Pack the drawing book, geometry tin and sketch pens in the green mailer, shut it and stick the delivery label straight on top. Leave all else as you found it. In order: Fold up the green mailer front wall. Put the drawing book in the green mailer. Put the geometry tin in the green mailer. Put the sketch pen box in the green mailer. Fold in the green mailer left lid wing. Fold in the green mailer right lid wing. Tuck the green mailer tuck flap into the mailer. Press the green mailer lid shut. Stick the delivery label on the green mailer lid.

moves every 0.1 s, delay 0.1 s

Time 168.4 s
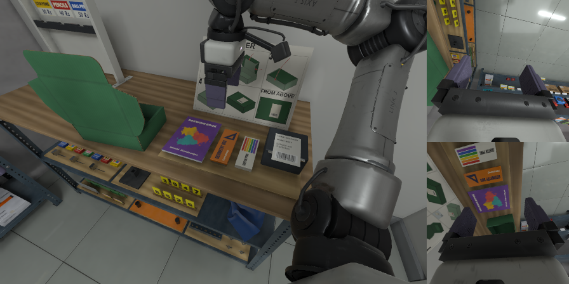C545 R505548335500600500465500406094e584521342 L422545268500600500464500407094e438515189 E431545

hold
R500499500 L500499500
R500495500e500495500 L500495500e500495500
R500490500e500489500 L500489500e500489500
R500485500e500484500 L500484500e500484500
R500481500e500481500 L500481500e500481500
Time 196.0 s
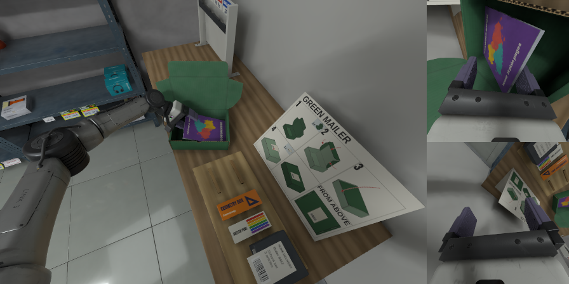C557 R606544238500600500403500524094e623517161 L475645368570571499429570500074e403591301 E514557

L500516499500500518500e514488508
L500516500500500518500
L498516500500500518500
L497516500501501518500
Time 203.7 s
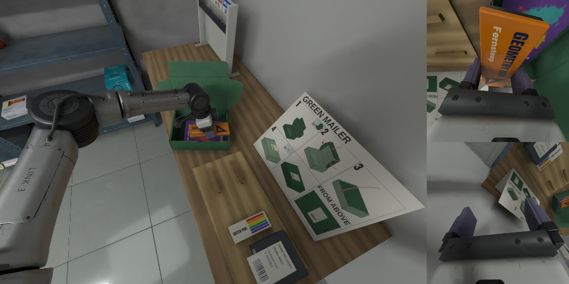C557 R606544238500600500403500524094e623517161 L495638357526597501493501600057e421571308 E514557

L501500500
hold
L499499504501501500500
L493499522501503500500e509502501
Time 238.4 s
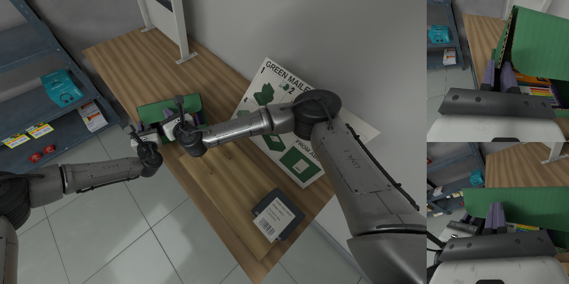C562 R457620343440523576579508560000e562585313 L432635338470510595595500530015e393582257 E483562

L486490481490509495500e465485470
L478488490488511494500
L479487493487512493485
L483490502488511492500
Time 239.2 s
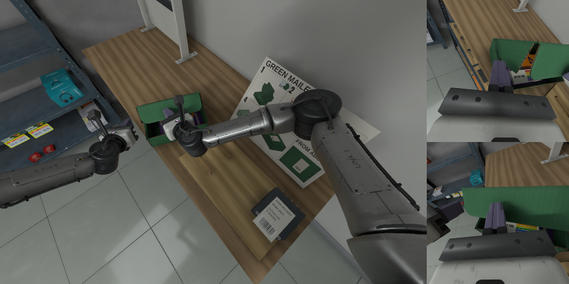C562 R457619343440523577580508560000e562584314 L421628341506543590599483502000e378565243 E483562

L496496537490511490500
L495496536490511489500
L496495536490511489500
L495495536490511490500
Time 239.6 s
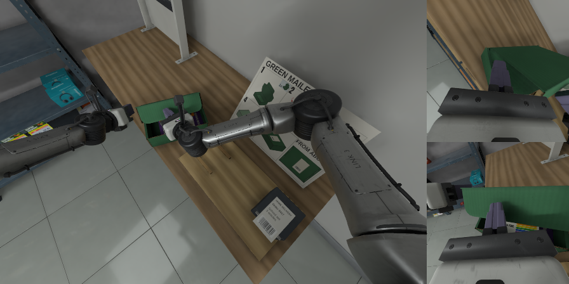C562 R457619343440523577580508560000e562584314 L419626357528553580594467490000e386560253 E483562

L499496535490511490500
L517501530491510489500
Re500499500 L534509522492509488500e532530524
L530517505495506492500e513528509
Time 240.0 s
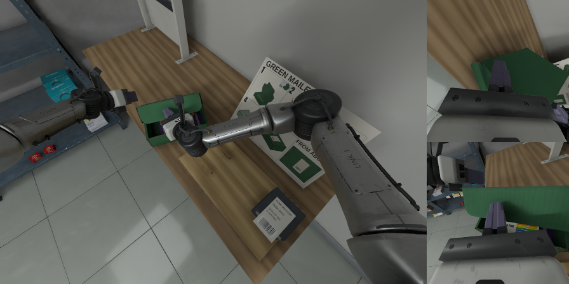C562 R457619343440523576579508560000e562584313 L426627370548556567584450481000e401566265 E483562

L513521489
L503513488
L500505494
hold
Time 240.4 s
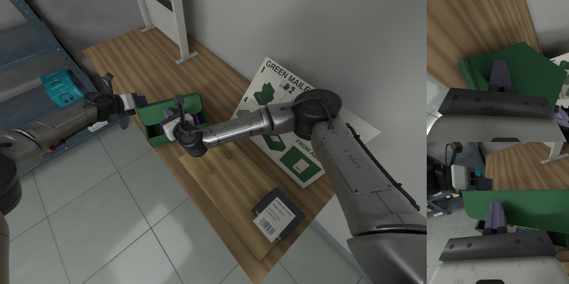C562 R457620343440523576579508560000e563584313 L429631367551556566583448480000e400569264 E483562

hold
R498512497503502501500 L501507496
R496523495506503501500 L501509495500500500500
R493526492507504501500 L501510494
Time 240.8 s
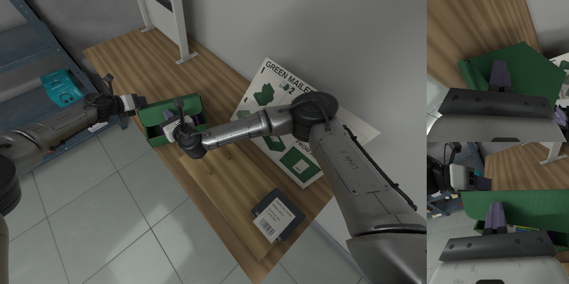C562 R456624342442520579581506559000e560589312 L429632367551555566583448480000e399570263 E483562

R491522493507504502500 L500508494
R491518496507504502500 L500507495
R492516497507505502500 L500507496
R493515496507505502500 L502507496499500500500
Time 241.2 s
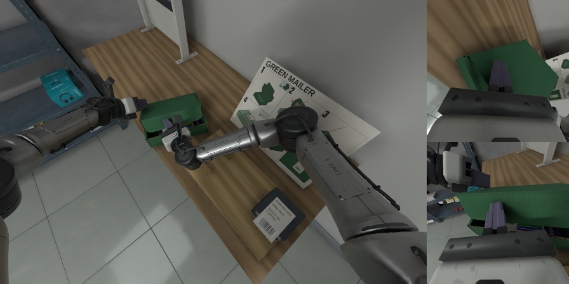C562 R454632340447510584585502553000e554598309 L429634366551555566583448480000e398571263 E483562

R493515495507504502500 L501508496
R493515496506504502500 L501508496
R493514496505504502500 L500508497
R496508495 L500508497
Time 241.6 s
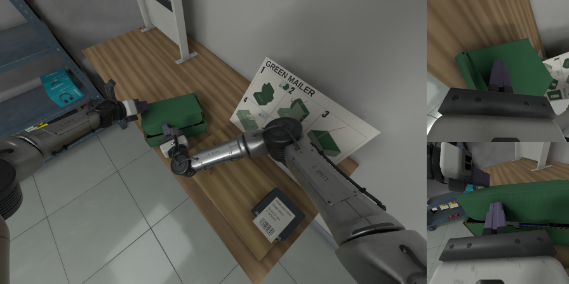C562 R451639338452502588588500548000e548605305 L430636365551555566583447481000e398573262 E483562

R499502495501501501500 L500509497
R503500493e501499500 L501510497
R506499489e503498501 L501512496
R510500482 L501513496
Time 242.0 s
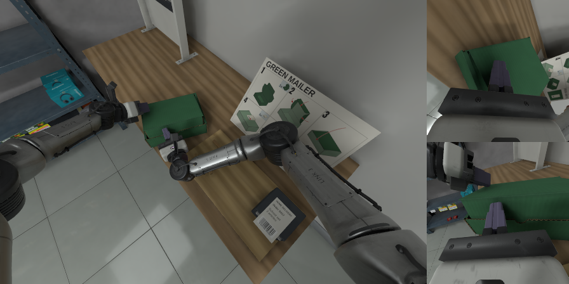C562 R452639335453500588588500547000e548606305 L430639364551555566583447481000e398575262 E483562

R512501477 L501511497
R512500476 L501510498
R511500480 L501510498
R507500488 L501508498
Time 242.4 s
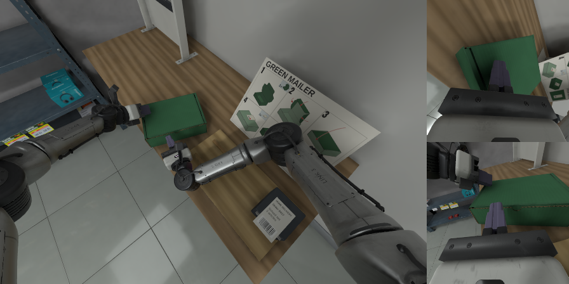C562 R457640326453500588588500547000e552608305 L430642364551555566583447481000e398577262 E483562

L501507499
L501507499
R500501499
hold
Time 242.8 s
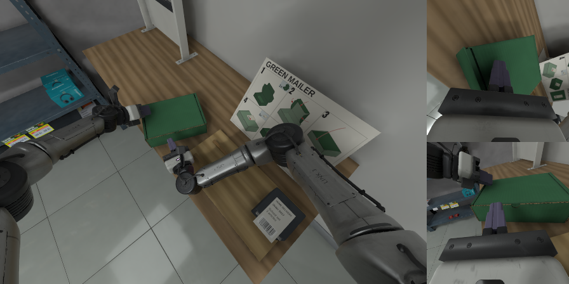C562 R458640325453500588588500547000e552608304 L430642364551555566583447481000e399578262 E483562

L501507497
hold
hold
R501501498
hold
R501501498
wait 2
R511491503494497498500 L501492496
R521481508487494497500 L500477492
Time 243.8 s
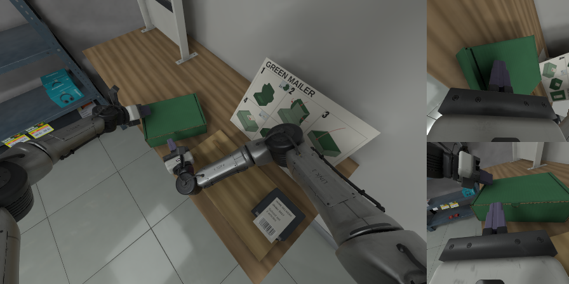C562 R458640325453501588588500547000e555607306 L430642364551555566583447481000e398576262 E483562

R527475512484492496500e542463517 L498461486
R525474515484491495500 L497457477500500500530
R523472520487490495500 L506467466499500497500
R522471527490488495500 L521482459498500493500
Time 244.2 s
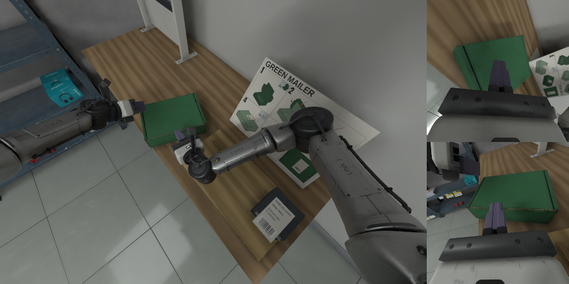C562 R469629330444524579582506557000e573590312 L429626356551555566583447481000e388560254 E483562

R522472534494486495500 L533497457498500490500
R520472539498484495500 L537504459498500489500
R517473541500484494500 L537508459498499489500
R516473540500484494500 L538508459498499489500
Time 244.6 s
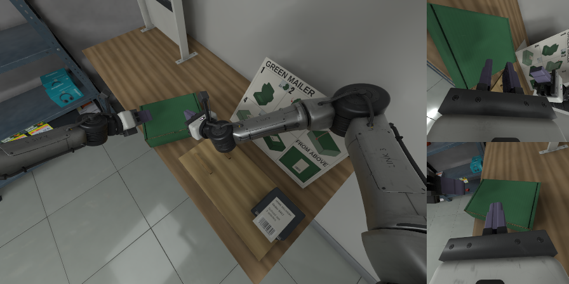C562 R477617345431534564569505572000e588572312 L443625339557550565575436483030e380563246 E483562

R516473540500484495500 L538508459498500489500
R516474538500485496500 L538508459498500489500
R510483523500491497500 L537508460498500490500
L537508460498500490500
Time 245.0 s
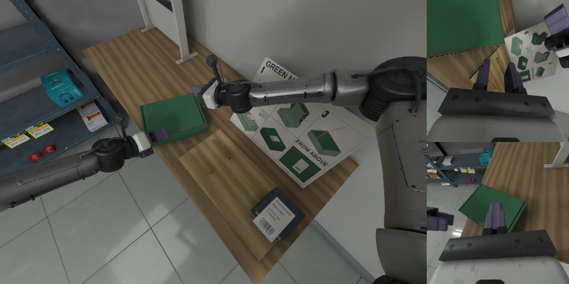C562 R484606362421538548552500585000e591557311 L459629321564542564564424487030e376577239 E483562

R499501499 L537508459498500489500
L536508458498500489500
R500500500500500500500 L537508459498500489500e505550482
L538508460498500489500
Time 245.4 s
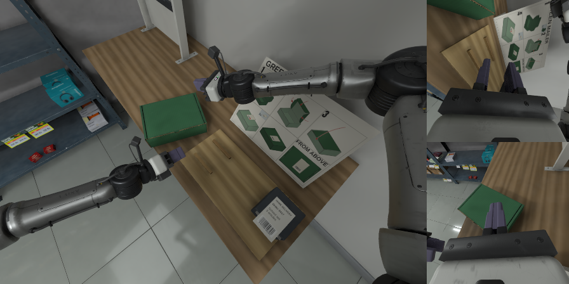C562 R484605362421539547551500586000e591556311 L475632304569534563552415489030e376596233 E483562

L538508460498500489500
L537508460498499489500
L537508460498499489500
L537508459498500489500
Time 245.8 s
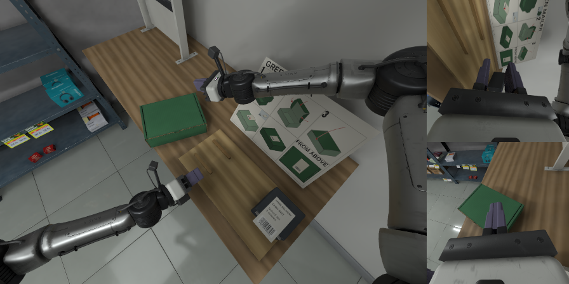C562 R484605362421539547551500586000e591557311 L491635287573525563537408493030e383617225 E483562

L537508459498500490500
L537508460498499490500
L537507460498499489500
L537507459498500489500
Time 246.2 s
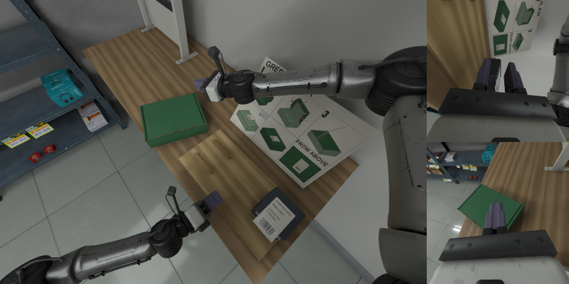C562 R484605362421539547551500586000e591557311 L507638270576515563523403496030e396637213 E483562

L537507459498500489500
L536508459498500490500e538533456
L537508459498500490500e539528452
L534507462498499490500e539522450
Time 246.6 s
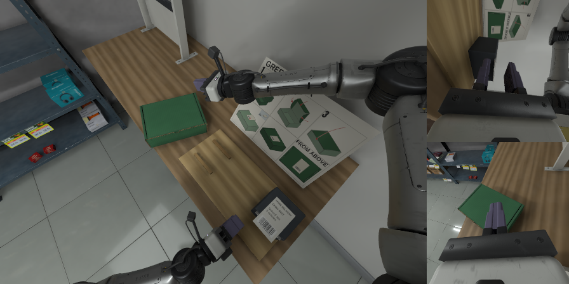C562 R484605362421539547551500586000e591557311 L522642252577505563508400499030e412651194 E483562

L521504476e525513466
L507502492500500498500e509504487
hold
hold
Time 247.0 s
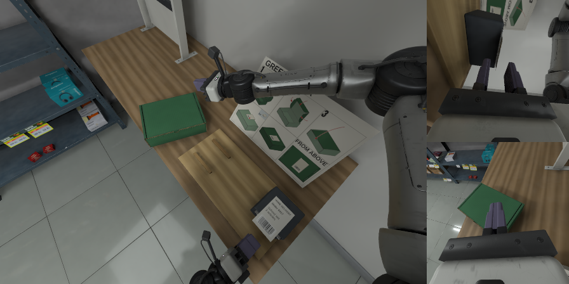C562 R484605362421539547551500586000e591557311 L530643244577500564500400500030e419654185 E483562

hold
hold
L500501499
hold
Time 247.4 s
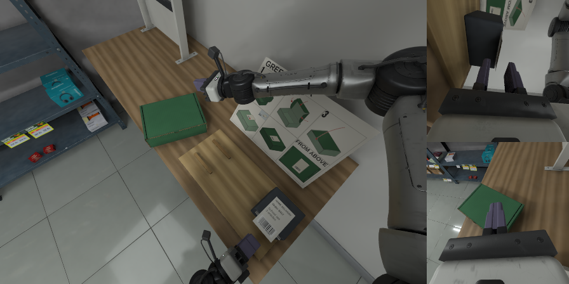C562 R484605362421539547551500586000e590557311 L530643244577500564500400500030e419654185 E483562

hold
hold
L509499507
L518499515500500500470
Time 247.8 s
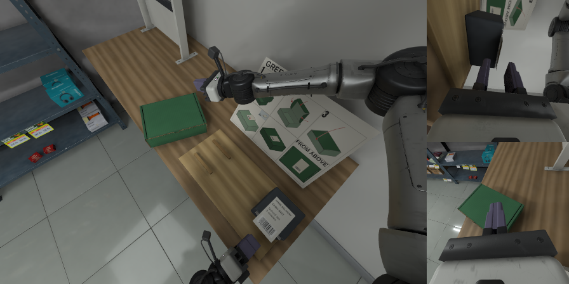C562 R484605362421539547551500586000e591557311 L530643244577500564500400500030e420655187 E483562

L524498519
L522498518
L513499510
hold
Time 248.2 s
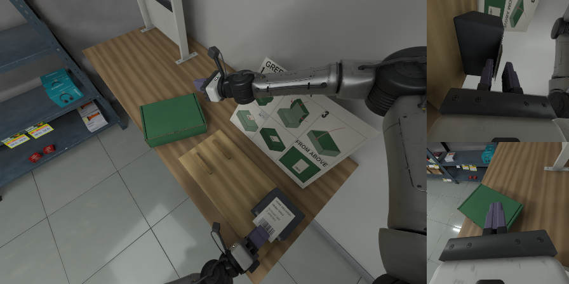C562 R484605362421539547551500586000e590557311 L539643251577500564500400500012e428657195 E483562

L499501500
hold
hold
hold
